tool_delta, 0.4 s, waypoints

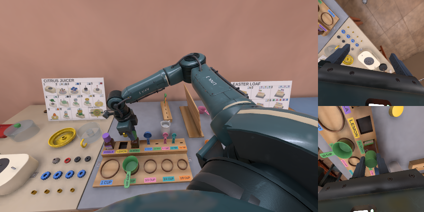R -128 432 326, 15 99 1, -5 0 100, 30. L -505 164 3, 1 100 -1, -77 0 -64, 110. Base. Head -40 38. Camera 565, 0 61 79, 100 0 0

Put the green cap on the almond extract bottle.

R500500500500500500516 L500500500 B500500500 E500500
